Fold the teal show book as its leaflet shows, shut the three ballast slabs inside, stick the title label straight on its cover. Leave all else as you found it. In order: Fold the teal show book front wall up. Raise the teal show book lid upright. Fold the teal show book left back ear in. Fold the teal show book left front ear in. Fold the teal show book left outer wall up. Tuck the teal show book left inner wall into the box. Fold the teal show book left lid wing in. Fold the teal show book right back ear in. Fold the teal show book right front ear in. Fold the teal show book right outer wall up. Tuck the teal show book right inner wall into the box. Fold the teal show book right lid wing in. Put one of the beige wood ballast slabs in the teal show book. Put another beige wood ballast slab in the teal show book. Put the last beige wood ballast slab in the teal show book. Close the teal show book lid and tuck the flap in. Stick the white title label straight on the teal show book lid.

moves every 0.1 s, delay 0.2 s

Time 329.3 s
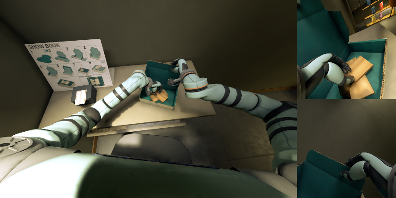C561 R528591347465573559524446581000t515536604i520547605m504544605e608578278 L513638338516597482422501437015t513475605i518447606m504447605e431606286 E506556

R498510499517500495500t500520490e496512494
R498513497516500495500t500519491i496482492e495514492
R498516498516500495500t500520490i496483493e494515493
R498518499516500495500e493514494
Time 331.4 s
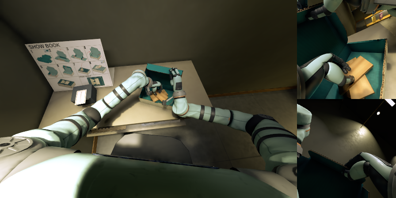C561 R527599346475522594508404525000t514540602i517550606m503552607e602591272 L513637338516597483422501437015t513475605i518447606m504447605e431606286 E506556

Rt500499500i500501500m500502500
R500502501t500498500i500501500m500503500
Rt500497500i500501499m500503500
Rt500497500i500501499
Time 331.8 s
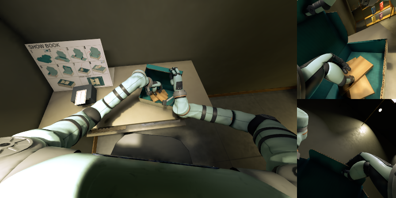C561 R527597345475526593509405528000t515540602i516552607m503552607e603591271 L513637338516597482422501437015t513475605i518447606m503447605e431606286 E506556

Rt499492501i500503499m501504499
Rt499488502i501503499m501505498
Rt499488502i501502499m500502499
Ri501500499m500499499
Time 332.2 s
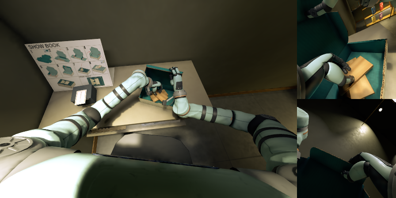C561 R527598345475526593509405529007t514536602i516556606m503555607e603591271 L513637338516597482422501437015t513475605i518447606m503447605e431606286 E506556

Rt499495501i501499499
hold
Ri501498499
Rt500499500m500499500
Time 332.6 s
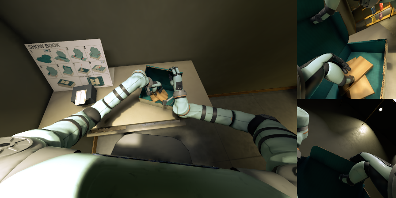C561 R527598345475526593509405529020t513525604i518558605m504557606e603591271 L513637337516597482422501437015t513475605i518447606m503447605e431606286 E506556

Ri500498500
hold
hold
R500500501
hold
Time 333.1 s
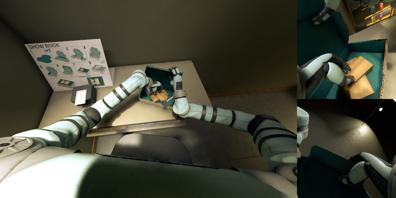C561 R527598345475526593509405529021t513523605i518557605m504556606e603591271 L513637337516597482422501437015t513475605i518447606m503447605e431606286 E506556

Ri499498501
hold
hold
hold
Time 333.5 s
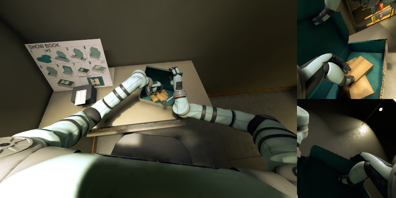C561 R527598345475526593509405529021t513523605i518557606m504556606e603591271 L513637337516597482422501437015t513475605i518447606m503447605e431606286 E506556

hold
R498498492498500500500t500495500i500504499m500505500
R496496484497500501500t500489500i500511499m500511500
R494494481497500501500i500513499 Lm499489505
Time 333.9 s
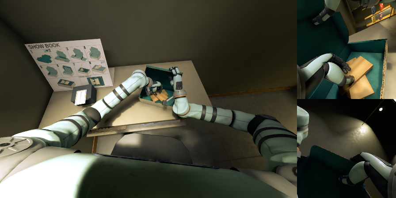C561 R527598345475527593509405530021t513523605i517556606m504556606e603591271 L513637337516597482422501437015t513475605i518447606m503447605e431606286 E506556

R493493481496500501500e501502496 L499502499t500502500i500498500m499487504
R492491484492500503500i500503500 L499484499t500508500i500492500m499480503
R491488489488500504500i500499500 L496465498498500500500t500513500i500487500m500478502
R491486495486500504500i500497501 L480464493497499498500t500517500i500483500m501485498
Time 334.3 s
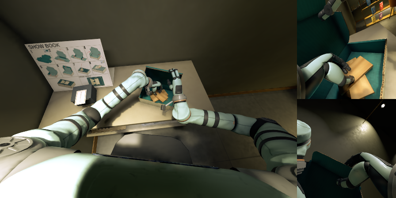C561 R525596336475533591511407536042t513513605i517569605m504567606e604592268 L513637337515597482422501437019t513476605i518446606m503442607e431606286 E506556

R492486500485500505500i500498500 L464475488495499496500t500516500i500484500m501493497e469499492
R492485503484500505500 L454485485493499495500m500498498e463501484
R492486504484500504500 L451491485492499494500
R492486505484500504500e489498513 L451495490491499493500m500501499
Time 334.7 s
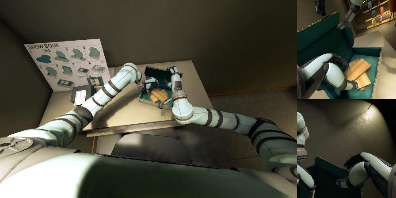C561 R521591335472551582517419556042t513512605i517567605m504567606e602593268 L502624333520595477423501436055t513493605i518427606m504423606e423604286 E506556

R493487505484501505500e487499514 L452498499490499493500
R494487505484501505500 L459502517489500492500
R493487507484500504500 L466506534488500490500
R491487514486500504500 L470508541488500490500
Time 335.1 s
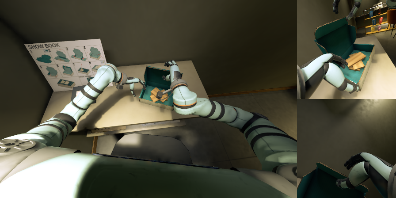C561 R518586337468567567523437574042t513512605i517567605m504567606e598593274 L482623331530589465424500435060t513497605i518425606m503424605e407602278 E506556

R487487523488500504500 L476509542489500491500
R484487532493500502500e479484527 L496511540493500494500
R485490536e484480525 L517513537497499497500
R492494523 L530514532
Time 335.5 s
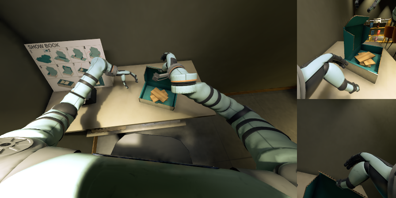C561 R512581345464577552526454585042t513512605i517567605m504567606e588592281 L471626349543576450424500435060t513497605i518425606m503424605e408597286 E506556

L535514525
L534514511501500502500
R501498498 L530513499
R500498499500500500500 L521511492
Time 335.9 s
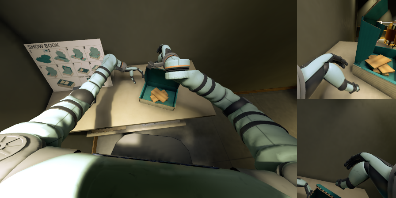C562 R509580353464578552526455586042t513512605i517567605m504567606e583587287 L483633362544573448424500435060t513497605i518425606m503424605e426591299 E506556

L511508489
R499499499 L505504488
L501502489
L500500493
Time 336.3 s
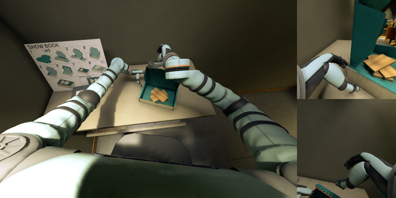C562 R509579353464578552526455586042t513512605i517567605m504567606e583587288 L491638359543574449424500435060t513497605i518425606m503424605e432592300 E506556

hold
hold
hold
hold
hold
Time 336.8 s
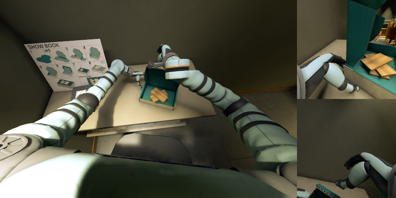C562 R509580353464578552526455586042t513512605i517567605m504567606e583587288 L491639357543574449424500435060t513497605i518425606m503424605e430595297 E506556

R500498498 L501498498
hold
R500498498
L500498499
hold
R500500499
R500508499
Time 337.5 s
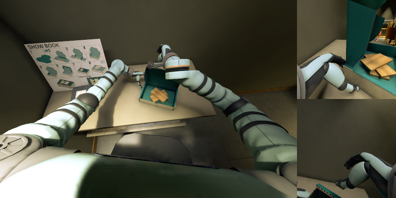C562 R509579353464578552526455586042t513512605i517567605m504567606e583587288 L491639357543574449424500435060t513497605i518425606m503424605e431595297 E506556

R500516499
R500515497
R499510493
R496509486
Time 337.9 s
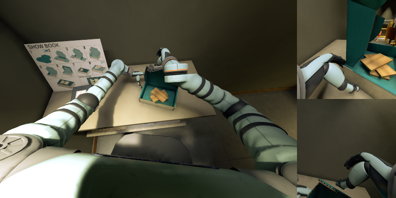C562 R509584353464578552526455586042t513512605i517567605m504567606e584589286 L491639357543574449424500435060t513497605i518425606m503424605e431595297 E506556

R494511480e500509492
R494512477
R494514478
R494516479
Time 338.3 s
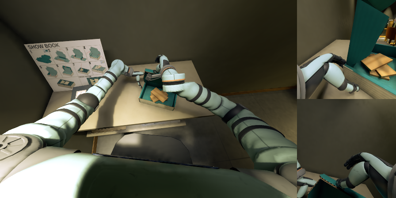C561 R507589346464578552526455585041t513513605i517567605m504567606e584593283 L491639357543574449424500435060t513497605i518425606m503424605e431595297 E506556

R494516480t499497500
R494517481
R495519482t498496500e501508490
R495521484
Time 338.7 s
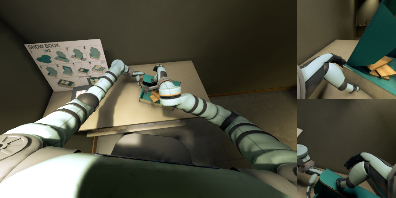C561 R504596337464578552526455585040t514514604i517567605m504567606e582599278 L491639357543574449424500435060t513497605i518425606m503424605e431595297 E506556

R496522486t498496500
R497523488
R497523490
R498520494499499500500e504502496
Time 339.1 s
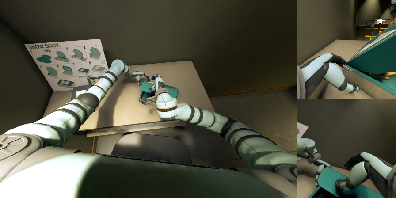C561 R502606331464578552526455586044t513511604i517567605m504567606e582603272 L491639357543574449424500435060t513497605i518425606m503424605e431595298 E506556

R500515498t499503500i500498500m500497499e504499500
R501512499503500499500t500505500m500498499e503499499
R500511498508501498500t500513499i500494499m500496499e502500498
R500510498512501496500t501522497i500489498m500495499 Li500502500
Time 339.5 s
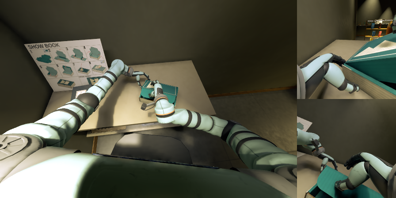C561 R502614328463578551525456586045t513508604i517566605m504565605e583605269 L491638357544574449424500435061t513497605i518423605m503424605e431595298 E506556

R500509498515500495500t501531492i500483496m500491498 Li500503500
R500505499510500497500t501528492i500485496m500491498 Li501505500
R500502501504500499500t497494501i500507502m500502501
Rt496486503i500510503m500505502 Li502507500
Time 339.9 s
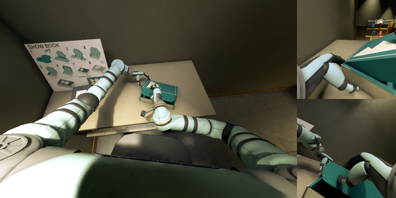C561 R502618327467570564523440577019t515525602i518555603m504559604e584605268 L491638358544574449424500435062t513497605i517421605m503424605e431595298 E506556

Rt496483503i500511502m499506502
Rt496488502i500504501m500502501 Li501508501
Ri500499500
Rt497500500 Li501507501
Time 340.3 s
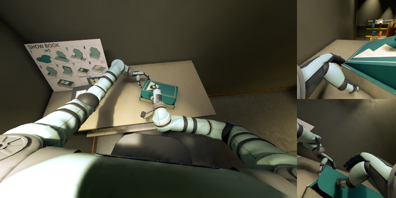C561 R501618327468569565523439576039t514513605i518564606m503563605e584606267 L491639357544574449424500434061t513497605i517422604m503424605e431595298 E506556

Rt497504500 Li501507501
Rt498507500
Rt498508500
Rt498510499
Rt498511499
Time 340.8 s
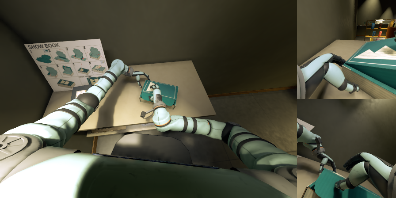C561 R501618327468569565523439576043t512507605i518562606m504563606e584606268 L491638357544574449424500434060t513497605i517424605m503424605e431595298 E506556

Rt498511499 Li502507500
Rt498511499
Rt498511498
hold
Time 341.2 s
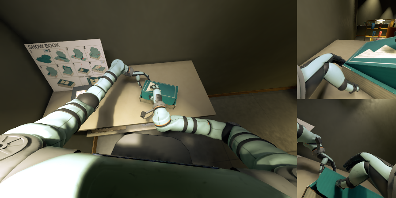C561 R501618327467569565523439576038t512512605i518562606m504563606e584606268 L491638358544574449425500434060t513497605i517424605m503424605e431595298 E506556

Rt499509498
hold
Li501507501
hold
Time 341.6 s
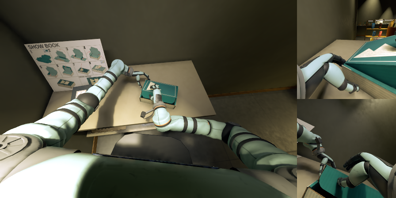C561 R501618327467569565523439576032t512518604i518562606m504563606e584606267 L491639358544574449425500434060t513497605i518424605m503424605e431595298 E506556

Rt498504500
R501499503 Li501508500
R501499505t498503500
R501499507
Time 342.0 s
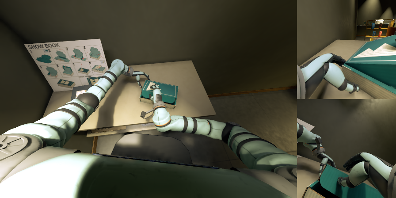C561 R501618327467569565523439576032t513519604i518562606m504563606e584606268 L491638358544574450425500434060t513497605i518424606m503424605e431595298 E506556

R501499508t499504500
hold
R500500504t500504500
R500500504
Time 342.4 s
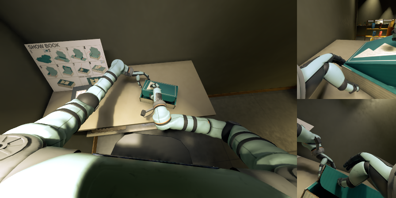C561 R502618329467569565523439576034t512516605i518562606m504563606e584605269 L491638358544574450425500434060t513497605i518424605m503424605e431595298 E506556

Rt500505499
hold
R501502502502500499500t501503500i500498500m500499500
R501506500504500499500t501509499i500494499m500497499
R502509498506499498500 Li502509501
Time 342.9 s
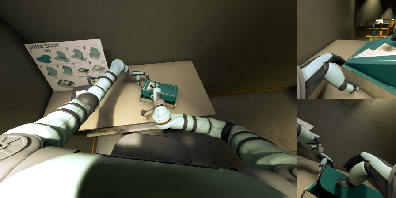C561 R501618329467569564523439576035t512515604i518562606m504563606e584605269 L491638358544574450425500434060t513497605i517424605m503424605e431595298 E506556

R502510497507499498500t500509499
R502511498506499498500
R501511499505499498500e500499502
R501510499502500499500e499499502
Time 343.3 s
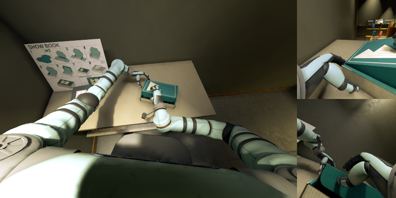C561 R502621328468565569520434572028t515518604i518557605m504560605e585605267 L491638358544574450425500434060t513497605i517424605m503424605e431595298 E506556

R500509499498500500500
R500507499493500501500t498503500
R501503500488501503500t498500500i500503500m500501500 Li501509500
R501501500485501504500t498496500i500506500m500503500
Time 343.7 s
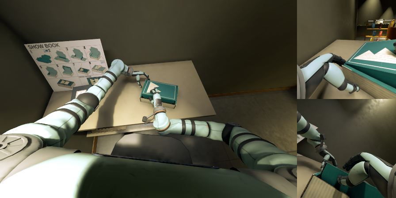C561 R502626326468565569518433572026t515520604i518557605m504560605e585606267 L491638358544574450425500434060t513497605i518424606m503424605e431595298 E506556

R500500500485500504500t498496500e502497503
R500499499485500504500 Li501506500
R500499499484500504500m500501501 Li501502500
R500502498485499504500t499497501i500503501m500502501 Li501500500
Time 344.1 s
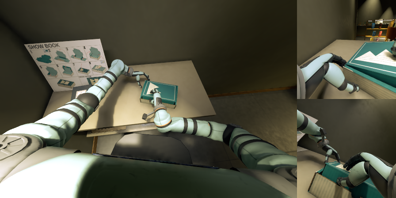C561 R502627325464576555522450584033t513516604i518561605m504562605e585606266 L491639357544574449425500434057t513497605i518429606m503424605e431595298 E506556

R500505497488499504500t500498500e502498504 Li500498500
R499508497490500503500m499501500e501498504 Li500497500
R499509498492500502500m499500500 Li500496500
R500509499494500502500 Li499496500
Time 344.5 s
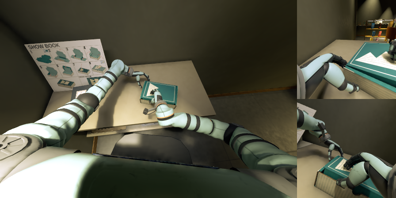C561 R501629324459583537524471593039t512513605i518565606m504566606e586605267 L491639357543574449424500435057t513497605i519430606m503424605e431595297 E506556

R500509499495500501500 Li499496500
R500508498496500501500
Rm499497500
R500503499m498495501 L497496504
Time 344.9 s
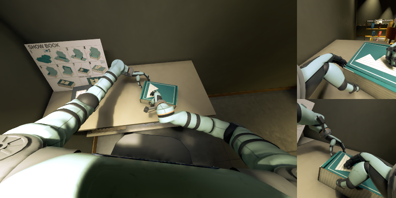C561 R501632324457585529524480595041t513513604i518565606m504568605e586605267 L491639357543574449424500435059t513497605i518426606m503424605e431595298 E506556

R499496498m498494501 L491491511
R502487495m498493501 L485481512
R507478491m498493500e507497499 L482468505
R516475487m500499500e515494497 L480459499
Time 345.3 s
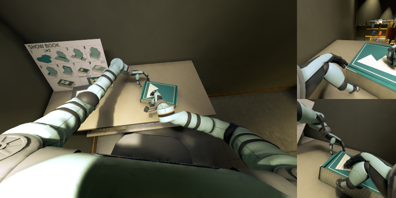C561 R501632323456585528525482595041t513513604i518565606m504568605e586605267 L489637360544574449424500435060t513497605i518424606m503424605e431593299 E506556

R527477485m500502500e525492491 L480456495
R534480485m501503500e531489487 L486466495
R536481485e534485486 L494484497
R528485489e526486489 L499495499
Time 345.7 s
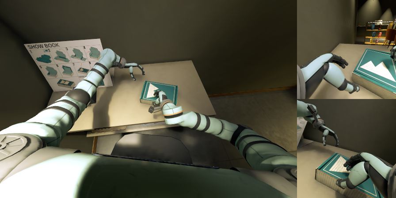C561 R508622318456586527524482595038t513513604i518565606m503563605e593603264 L481621360543575450424500435060t513497605i518424606m503424605e421590299 E506556

R513493494
hold
hold
hold
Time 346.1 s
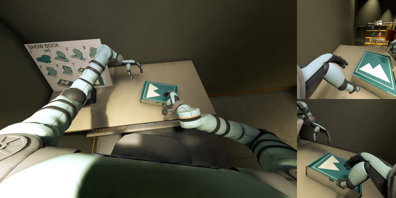C561 R519617314456586527524483595039t513513604i518565606m503565605e603599259 L479617360543575449424500435060t513497605i518424606m503424605e418589299 E506556

hold
L494499491504494502500t500496500i500504500m500506501
L487500484509488504500t500490500i500510500m500511501
L485499480510486504500t500490500i500511500m500512500
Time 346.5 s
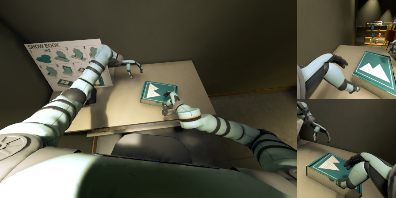C561 R519617314456586527525482595039t513513604i518565606m503565605e603599259 L479617360543574449424500435060t513497605i518424606m503424605e419589299 E506556

L485499480510486504500t500490500i500511500m500507500e477518465
L486500481510487504500t500496500i500505500m500506500
L487501482509486504500t500497500i500504500
L487500482509486504500t500496500
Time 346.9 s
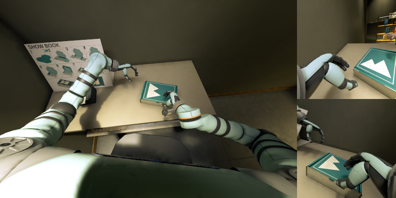C561 R519617314456586527525482595039t513513604i518565606m503565605e604599259 L473618353546583470439506421039t513487605i518435606m504436605e407597285 E506556

L486500481510487504500t500494499i500505499m500502499
R500498499 L486501480510487504500t500498500i500501500m500500499
L486501480510487504500
L484501480511487504500t500501500i500498500m500499500
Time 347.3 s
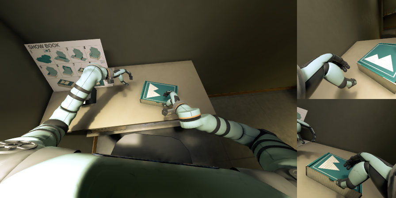C561 R519617314456586527525483595039t513513604i518565606m503565605e603599259 L467619346545589493456515411030t513483605i518440606m504440606e399603269 E506556

L483501480511487503500
L481502479511487503500
L480503478511487503500
L477503478512487502500
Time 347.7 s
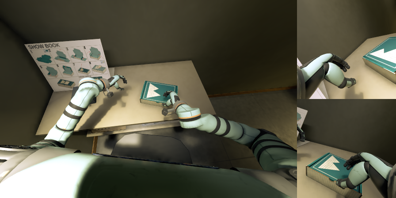C561 R519617314456586527525482595039t513513604i518565606m503565605e604599259 L459619339539591517474528408030t513482605i518440605m504439605e399609250 E506556

L474504477514488501500
L471505475514489501500
L469505475514490501500
L468506475515490501500
